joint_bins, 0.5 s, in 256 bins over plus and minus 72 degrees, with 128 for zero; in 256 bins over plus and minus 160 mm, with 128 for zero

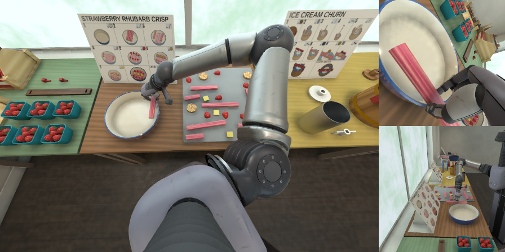R joints 112 43 56 112 -95 -30 3, 490 -26 86, 16 -8 -98, 42 91 -1, 10, tips 13 24 105, 12 55 106, 5 38 53, -8 36 47. Torso joints 712. Base. Head -26 67. Camera 103 -27 581, 35 -17 -92, -44 -90 0

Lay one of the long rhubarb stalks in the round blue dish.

123 97 136 113 122 124 151 0 128 128 128 128 128 128 128 128 128 128 128 128 127 128 128 128 128 128
